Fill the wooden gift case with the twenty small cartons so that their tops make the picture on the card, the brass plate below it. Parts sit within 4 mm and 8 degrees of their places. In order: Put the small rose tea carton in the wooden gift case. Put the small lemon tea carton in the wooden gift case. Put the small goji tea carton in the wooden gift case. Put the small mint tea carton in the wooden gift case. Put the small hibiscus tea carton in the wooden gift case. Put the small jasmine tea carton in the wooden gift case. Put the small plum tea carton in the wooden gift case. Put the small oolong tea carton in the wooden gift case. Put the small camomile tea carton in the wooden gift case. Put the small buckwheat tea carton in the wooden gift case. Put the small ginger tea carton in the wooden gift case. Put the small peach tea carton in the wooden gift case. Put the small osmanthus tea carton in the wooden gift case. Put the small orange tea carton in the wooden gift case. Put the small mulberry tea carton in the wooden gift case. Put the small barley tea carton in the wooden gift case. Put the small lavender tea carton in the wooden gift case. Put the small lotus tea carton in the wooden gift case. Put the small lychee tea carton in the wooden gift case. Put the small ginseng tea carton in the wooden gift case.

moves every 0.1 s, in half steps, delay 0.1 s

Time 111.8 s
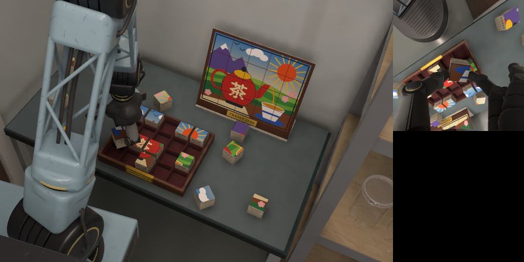C552 R465773457494599509445489583041t500467676i530613666m500531678r470614665e472601398

R578504463499456499500e534502481
R580506461499456499500e531502483
R581506460500456500500e533504485
R584510460500456500500
R585512459499456499500
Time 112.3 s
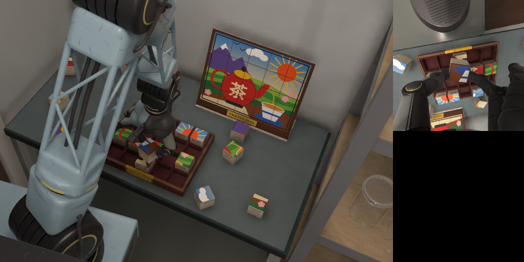C552 R485775448491599506418489556041t500467676i530613666m500531678r470614665e481602393

R575514463499460499500
R560516470500468497500
R536516482500480497500
R516518493
R503514500
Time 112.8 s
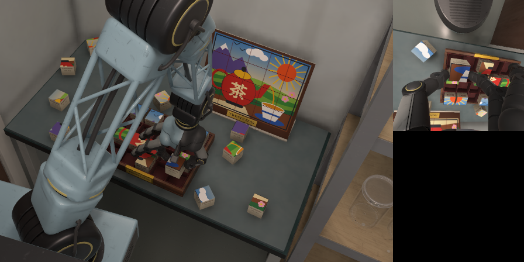C552 R502778439490599503404489527041t500467676i530613666m500531678r470614665e494605389

R497510500
hold
hold
hold
R503516500500502500500
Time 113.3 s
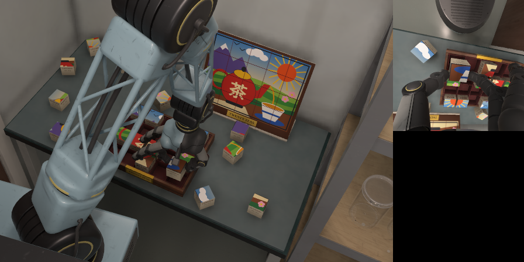C552 R503781439490600503404490527041t500467676i530613666m500531678r470614665e495606391

R504534499500504500500
R504542499
R501540499
R499530499500500500500
R500522500
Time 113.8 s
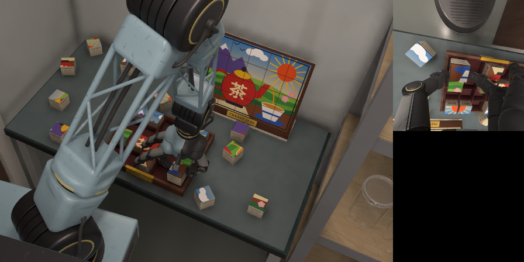C552 R503788439490599503405490529041t500467676i530613666m500531678r470614665e500611397

R500510500
hold
hold
hold
R500502500t500501500m500498500
Rt500501500m500499500
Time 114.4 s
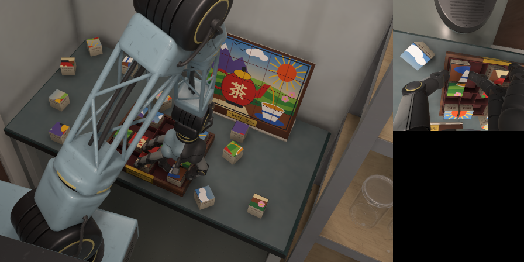C552 R503791439490599503405490529041t500467676i530613666m500531678r470614665e502613399

R500504500t500499500m500501500
R500504500
R500504500t500498500m500501500
R500500500m500501500
R500484500t500493500i500501500m500505500r500501500
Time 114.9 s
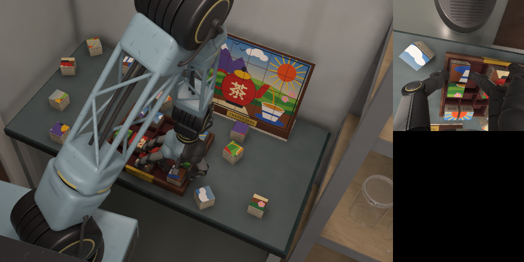C552 R503792439490600503405490529043t500466676i530613666m500533678r470614665e502613400

R503466497501498501500t500490500i500506496m500507500r500505496
R521462482500482500500t500493500i500508494r500507494
R543472464500464500500t500497500i500507494r500507494
R563486450499452501500i500505495r500506495
R570494443500446503500i500504497r500504497
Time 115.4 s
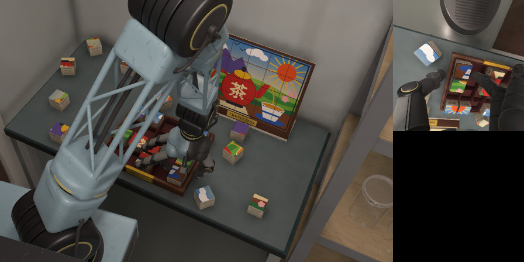C552 R506786437490600502403490521058t500458676i530620661m500539678r470619661e502610391

R566502444500448500500
R556508454501456499500
R533514474500472500500
R513516490
R500514500
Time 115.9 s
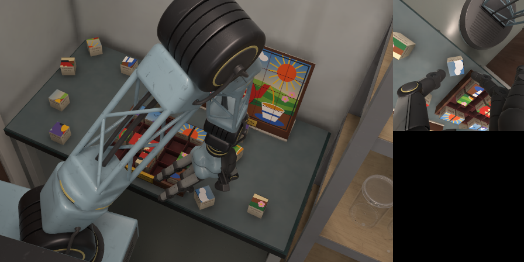C552 R522786424489599498403489477058t500458676i530624657m500540678r470624657e512612378

hold
R499502499
hold
hold
hold
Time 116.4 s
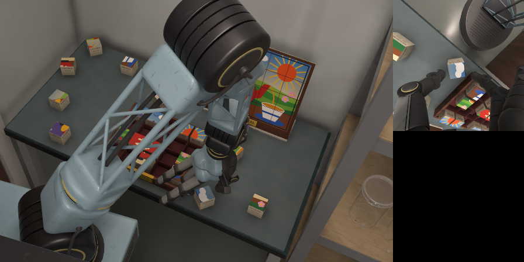C552 R522788423489599498403489476058t500458676i530624657m500540678r470624657e514613380

R501512501t500501500m500498500
R503526503t500505500m500495500
R503530503m500495500
R501524501t500505500m500494500
R500514500t500505500m500494500
